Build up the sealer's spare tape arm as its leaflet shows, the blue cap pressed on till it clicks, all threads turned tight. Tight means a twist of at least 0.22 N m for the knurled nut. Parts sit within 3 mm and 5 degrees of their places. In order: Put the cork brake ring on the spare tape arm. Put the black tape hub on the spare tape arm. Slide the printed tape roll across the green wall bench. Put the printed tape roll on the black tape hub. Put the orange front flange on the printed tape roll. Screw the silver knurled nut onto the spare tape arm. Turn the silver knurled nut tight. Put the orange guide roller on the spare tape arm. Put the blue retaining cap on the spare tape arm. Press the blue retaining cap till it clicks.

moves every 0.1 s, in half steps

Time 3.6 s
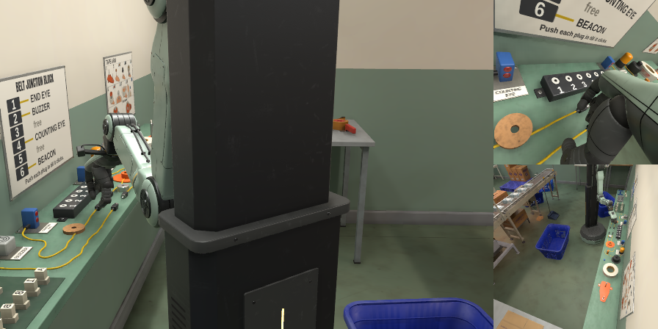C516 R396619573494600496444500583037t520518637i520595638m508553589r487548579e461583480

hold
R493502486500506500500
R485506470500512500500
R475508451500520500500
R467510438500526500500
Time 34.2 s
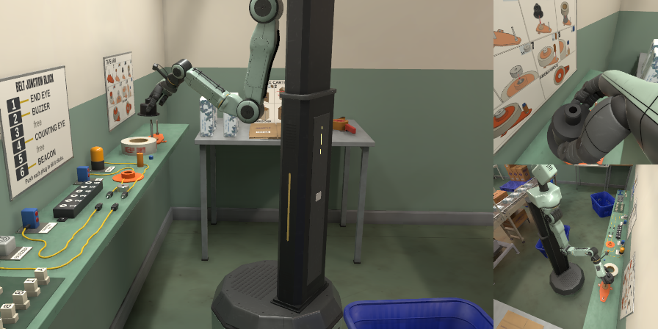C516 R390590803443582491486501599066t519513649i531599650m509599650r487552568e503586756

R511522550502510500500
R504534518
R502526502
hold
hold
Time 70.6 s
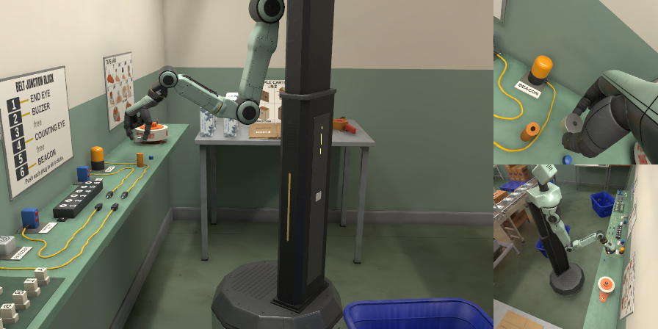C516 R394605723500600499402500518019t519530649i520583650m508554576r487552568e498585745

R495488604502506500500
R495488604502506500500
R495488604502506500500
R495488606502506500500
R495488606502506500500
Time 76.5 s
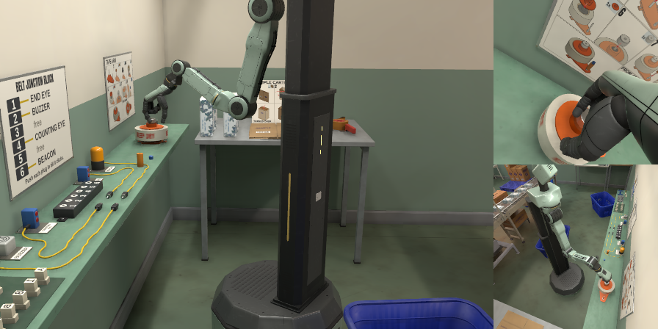C516 R395605800500600499401500516027t519522649i521583649m508553589r487548579e495583764

R479498551500498500500i498511501
R504500560502498500500i496511501
R529502553
R545500529500498500500i498496500
R548498499i500493500
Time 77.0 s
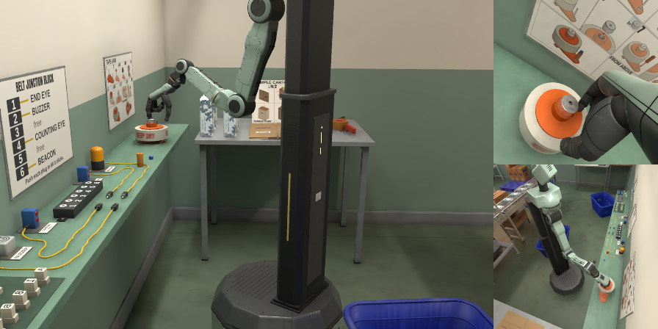C516 R398605812500600499401500514035t519522649i518599650m508553589r487548579e494582768

R537498473502496500500i501492499
R521500452500494500500i501490499
R497502442498492500500i501490499
R471502445500492498500i500499500
R453504471500492498500i499504501
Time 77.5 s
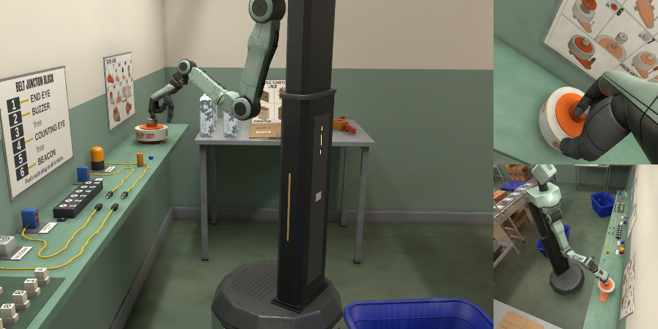C516 R401604801500600500401500511027t519522649i520583649m508553589r487548579e498584763

R448504499i499507501
R457502531498496500500i499509501
R473500549500496500500i498510501
R498500560i496511501
R524502557500500500500i497502500
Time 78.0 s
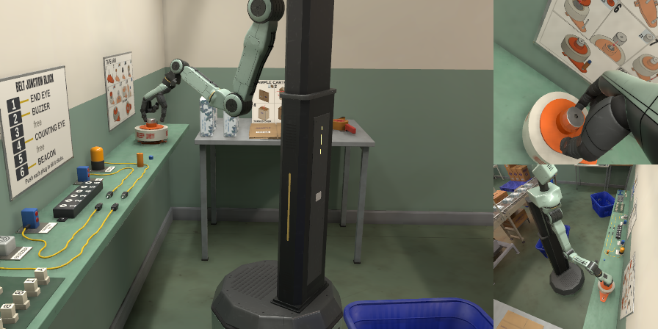C516 R394605809500600499400500506035t519522649i519599650m508553589r487548579e490581769

R541502533500498500500i499496500
R548500503500496500500i500494500
R541500475i500493500
R525500455500496500500i501489499
R501502442500492500500i501490499
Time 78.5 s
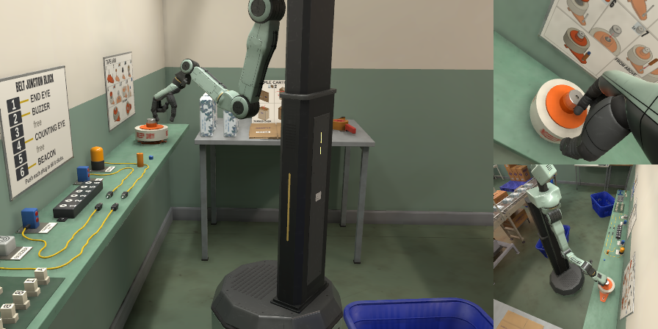C516 R404605808499600500400499505029t519522649i519586649m508553589r487548579e497584767

R475502441500490498500
R455502467500492498500i499504501
R446504497i499506501
R455502527498496500500i499508501
R471500547500496500500i498510501
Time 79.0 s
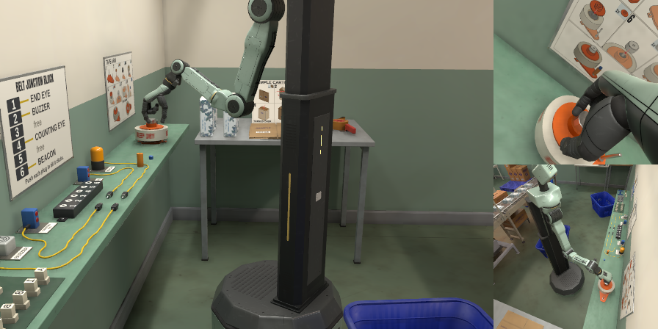C516 R394605803500600499400500498030t519522649i522589650m508553589r487548579e492582767

R494498562502498500500i497510501
R518502557
R539502535500498500500i499495500
R548500509i500493499
R543498479500496500500i501491499
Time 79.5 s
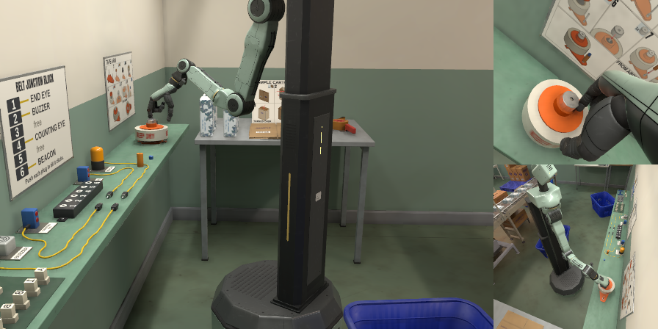C516 R401605814500600500400500497035t519522649i518600650m508553589r487548579e493582771

R529498457500494500500i501489499
R507502440i501488499
R483504432498490498500i501492500
R459504453500488498500
R446504487i499505501
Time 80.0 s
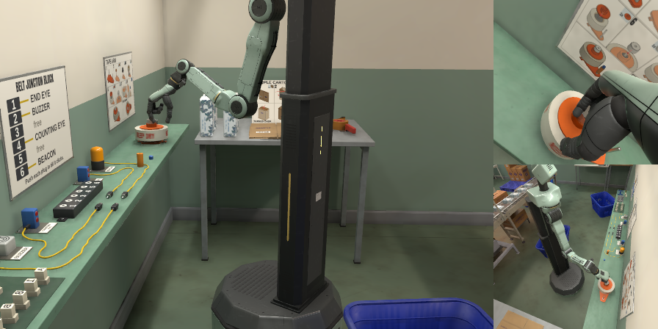C516 R399605801500600500400500492027t519522649i520582649m508553589r487548579e495583767

R453502523500496500500i499506501
R465498543500496500500i499509501
R469496539i497514502
R465496533i496519502
R475500529i495515501
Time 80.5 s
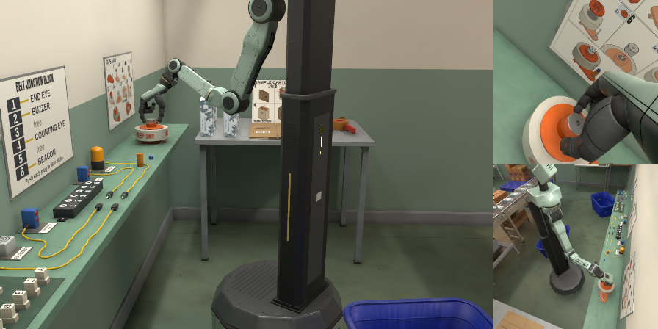C516 R390605807501600500401501489032t519522649i520593650m508553589r487548579e487580772

R492502510i498503500
R500498496i499497500
R502496490i500494500
R500498494
hold
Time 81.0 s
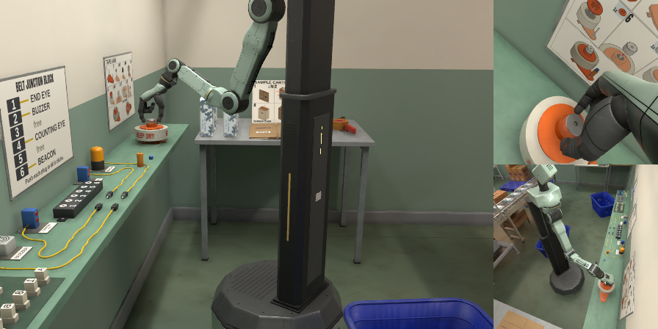C516 R390605807500600500401500490031t519522649i519591650m508553589r487548579e486579772

R498502504
R498502502
R500500500
hold
hold
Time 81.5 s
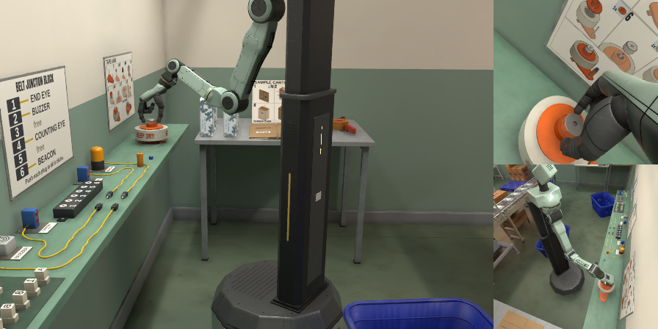C516 R389605807500600500401500490031t519522649i519591651m508553589r487548579e486579772

hold
Rt500503500i500494500
Rt501505500i501493500
Ri501492500
R500500500500502500500t500505500i501492500
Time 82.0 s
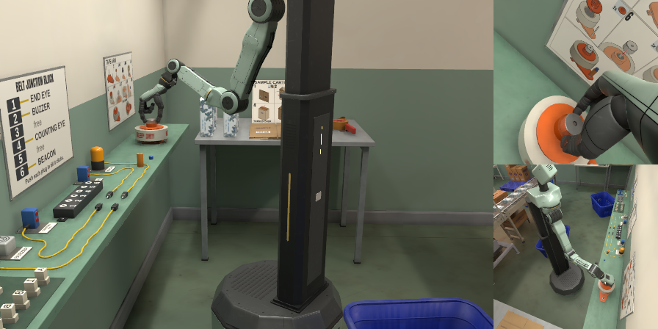C516 R389605807500600500400500490023t520526649i520584651m508553589r487548579e486579772

Rt500504500i501492500
R500500500500504500500t500504500i500498499
R502500500500524500500t500504499i501492498
R502500500500544500500t501513497i502484496m500500497r500500497
R500500500500552500500t502520495i503476494m500500496r500500496
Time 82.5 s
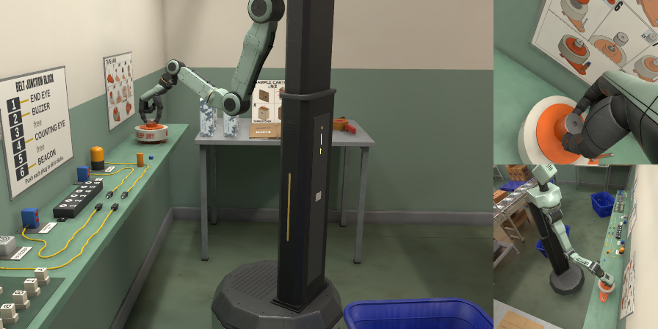C516 R389606807500600499401501513019t518529648i520581650m508553588r487548578e488581769

R500500500500556500500t503521495i504476493
R502500500502556500500i503477493m500500496r500500497
R502500502502556500500t509521495m500500496r500500497
R504500502500558500500t512521495m500500496r500500497
R504498502500558500500i502479493m500500496r500501497
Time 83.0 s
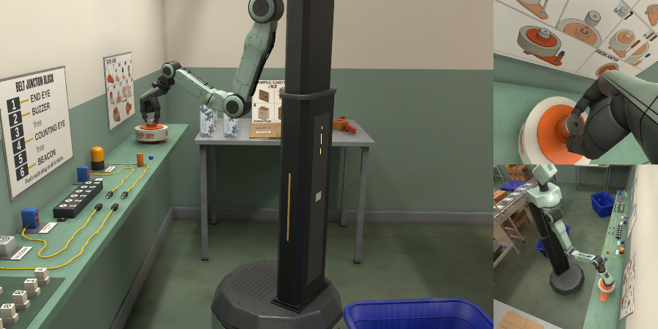C516 R389606807499600499421500561018t513529648i522580650m508553582r487548573e490582764

R504498500502558498500t514521495m500500496r500501497
R502500498502556498500
R500500498500556500500t510521495m500500497r500501497
R500498498500558500500
R502498498500558498500t515521495m500501498r500501498
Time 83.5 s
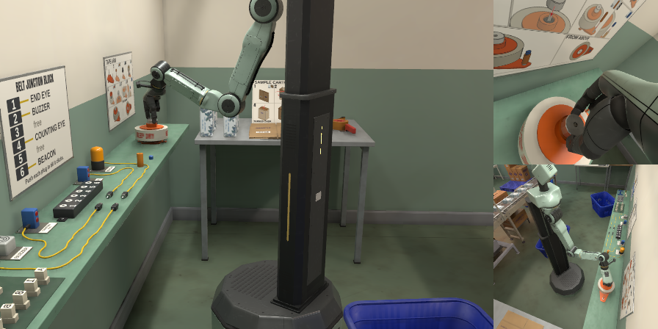C516 R389606808499600499462500593018t511530648i523580650m508553577r487550569e484580761

R502498498500554498500
R502498498500536498500t518521495i500479493r500502499
hold
Rt520521495
Rt510520495i502479494
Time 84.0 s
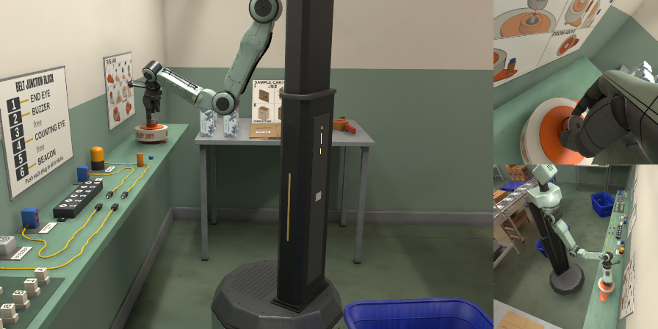C516 R388606807499600500481500598014t528533648i520580650m508554576r487552567e478578760

R504498500500500500500t503518495
Rt497514496
hold
Rt496514496i503479493
Rt496512497i502482495
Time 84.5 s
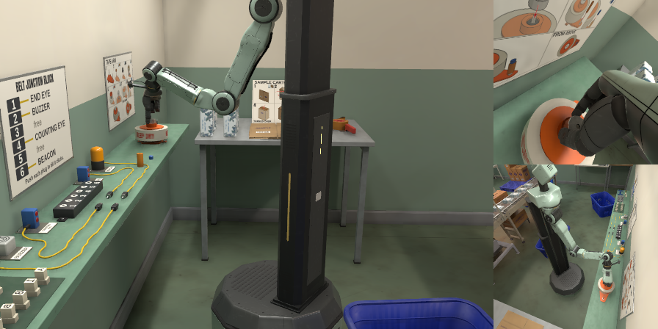C516 R388606807499600500480500598014t529534648i521579650m508554576r487552567e478578761

R510498498500502498500t499505499i501493498
R512498498500504498500t501500500i500501500
R512498500t500499500
R510498500500502498500i499500500
R508482500500500500500t499499500i500499500
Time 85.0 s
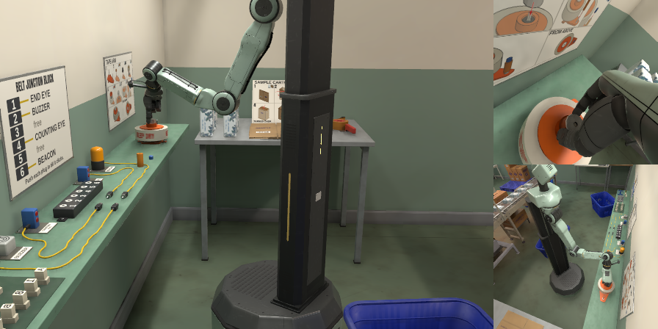C516 R389605807499600500482500598018t530531648i520583650m508554576r487552567e478578760

R504460498500498502500
R505448476498494506500t498500499i500499499
R507450448498492508500t497499500i500502499m500499503r500499502
R510474422498488512500t494498501i499503500m500499507r500497507
R512500404496486516500t493498501r500497508
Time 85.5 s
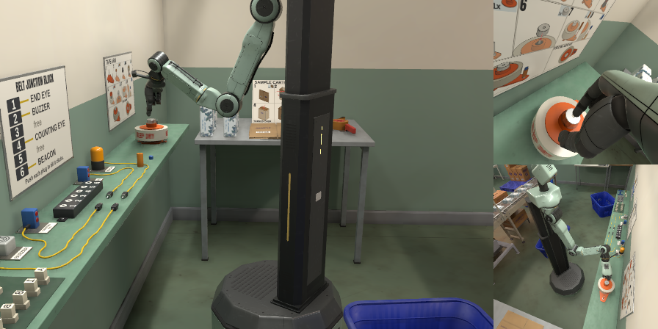C516 R391595794490600498474499597020t525529648i520584650m508553581r487550572e481580757

R515514398494484516500t494498501m500500507r500497508
R515518398492484516500t496499500m500500503r500499506
R515518398492484516500m500500503
R515518398492484518500m500500503
R513518396492484518500t499499500r500500501
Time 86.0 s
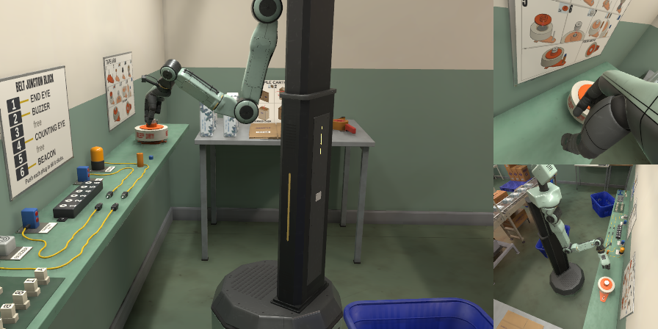C516 R394599769477597491462500592021t520528649i520585650m508552586r487548579e499585750

R513518398492484516500m499500503
R513518398490484516500m499500502
R513518398490484516500m500500502
R513518398490482516500
R513520398488482516500
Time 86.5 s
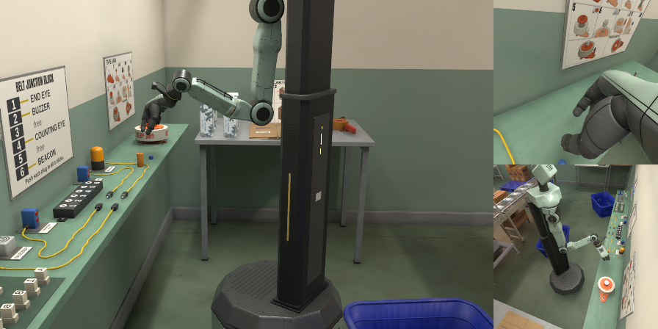C516 R398604737464591478447500585022t520527649i520585650m508552589r487548580e512587750

R513520398488484516500
R512518400488484514500
R512518406488484514500
R510518416488486512500
R504524440492490508500
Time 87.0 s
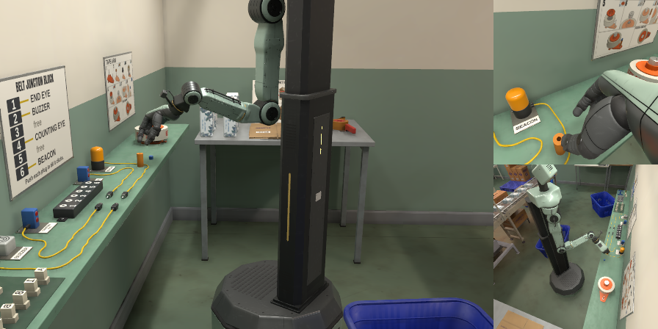C516 R400608711457583464436500577022t520527649i520585650m508552589r487548580e519587752

R497528466496494504500
R496522484
hold
hold
hold
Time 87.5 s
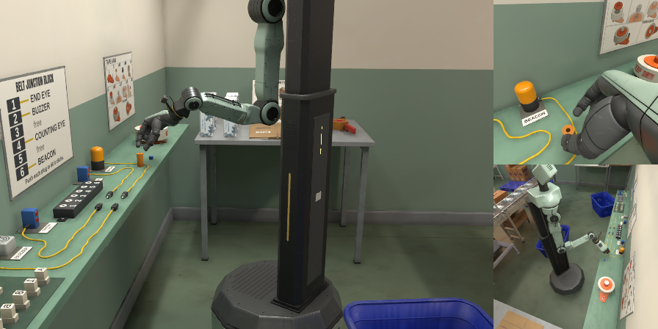C516 R400612708457582463435500576022t520527649i520585650m508552589r487548580e519587752

hold
hold
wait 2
R498514496
R494528494
R492530494
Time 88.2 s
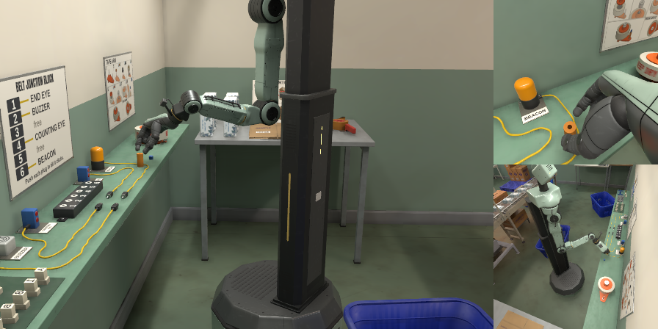C516 R399616707457582463435500576022t520527649i520585650m508552589r487548580e519587752

R494526494t499501500i500498500
R496524494t500505500i501494500
R496520496
R498512498t500504500i501494500
Rt500504500i501494500
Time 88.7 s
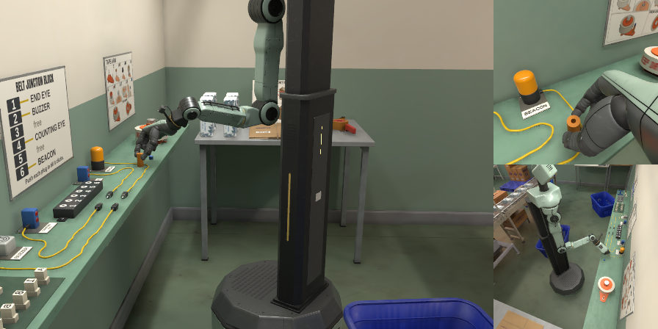C516 R398620706457582463435500576015t520532649i521579650m508552589r487548580e518587751

Ri500495500
Rt500504500i500494500
Rt499504500i500494500
Rt500501500i500498500
Rt500504499i501495498m500500499r500500499
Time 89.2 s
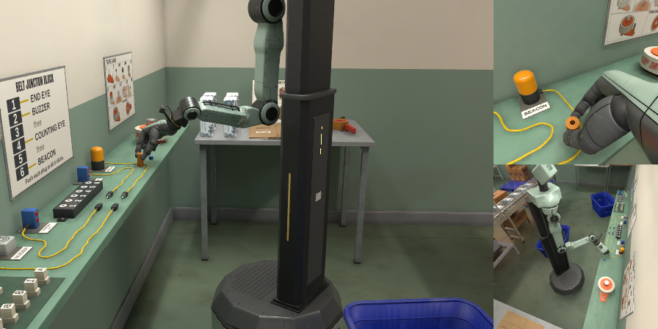C516 R398620706457582463435500576010t519534649i521574651m508552589r487548580e518587751

Rt501508498i501491497m500499496r500500496
R500496502t501510497i502490496
R500478504t501511497i502489497m500500496r500500496
R500458514498502500500m500500496r500500497
R497454546498504500500m500500496r500500497
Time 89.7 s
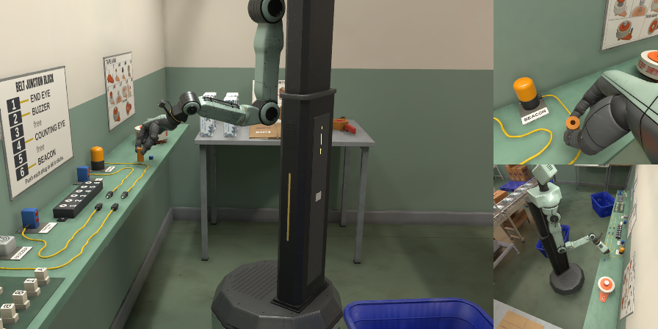C516 R398614709456582462436501577008t519536648i521573650m508552584r487548574e518587751

R496460582500504500500m500500496r500500497
R495466600500506500500t502510498m500500496r500501497
R495468604500506500500
R495470604502506500500m500500496r500501497
R495470602502508502500
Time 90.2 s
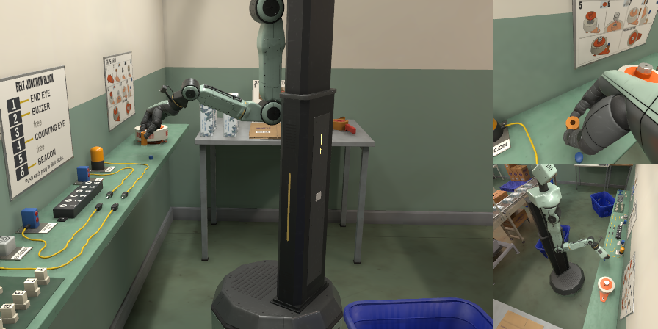C516 R397605737455582464439501580008t519536648i522573650m508552578r487549570e523587753

R495470602502508502500
R495470604502506500500m500502499r500501498
R495470604502506500500
R495470604502508500500
R493468604500508500500m500500499r500502500
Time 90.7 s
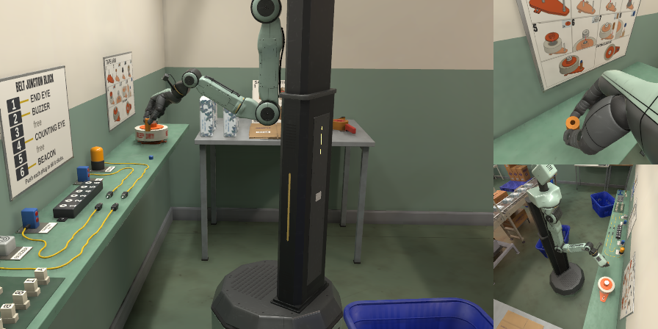C516 R395597766453582467444501583009t519536648i522573650m509554576r487550567e521587751

R495470604500508500500
R495470604502508500500
R495470604502506500500
R495470604502506500500
R495470604502508500500
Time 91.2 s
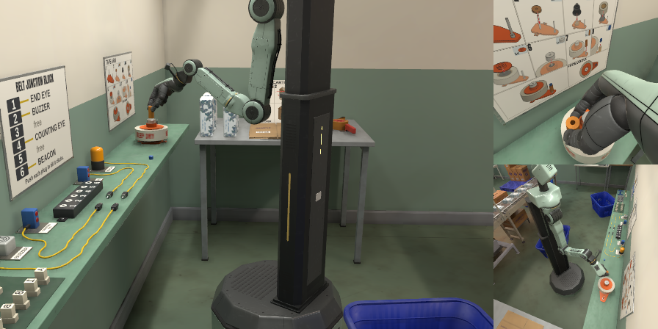C516 R394589792451582469448501585008t519536648i522573650m509554575r487552568e510586755

R495468602502508500500
R495470602502506500500
R495470604500506500500
R495474604500508500500t503510498i501490497
R495494602502508500500
